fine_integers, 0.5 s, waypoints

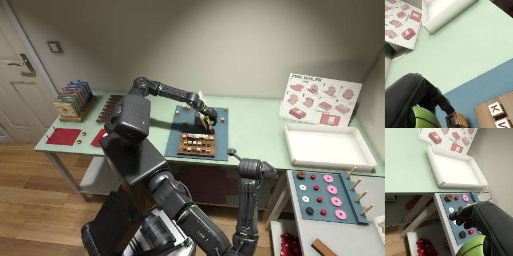R 360 -375 291, 0 0 -100, 100 0 0, 96, tips 15 -12 123, 21 106 124, 4 106 125, -13 107 122, -28 104 102. L 555 114 105, 1 0 -100, -81 58 -1, 7, tips 15 -32 124, 16 -61 126, 7 -45 62, -10 -43 56, -22 -42 51. Base. Camera -138 -607 1107, 42 55 -72, 78 -62 -2
36029,-37505,29098,-22197,-22186,-4,9600,1493,-1202,12307,2112,10564,12424,394,10632,12533,-1255,10667,12163,-2816,10435,10223,55483,11431,10516,-14346,27866,-79,659,1478,-3169,12427,1605,-6145,12554,675,-4511,6223,-1004,-4296,5566,-2194,-4184,5059,0,0,0

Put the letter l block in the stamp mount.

36021,-37491,29080,-22193,-22186,-4,9600,1492,-1200,12307,2112,10562,12425,393,10631,12533,-1256,10666,12164,-2816,10434,10224,49872,7685,10535,-3369,31408,522,0,1720,-4557,11978,1783,-4798,12130,675,-4517,6218,-1036,-4242,5576,-2138,-4134,5094,10,-2,-4
